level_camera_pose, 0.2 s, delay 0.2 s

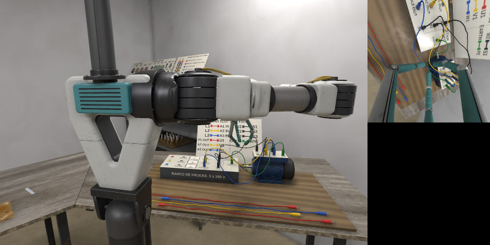R 265 319 996, 19 93 31, 80 -33 50, 25, tips 0 -18 199, 16 10 199, -17 10 199. Base. Camera 1461, -1 21 98, 100 3 0
R566580499519593531580467550025t500500500i500500500m500500500 B500500500

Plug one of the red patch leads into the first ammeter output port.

R541588495493598521593499537025
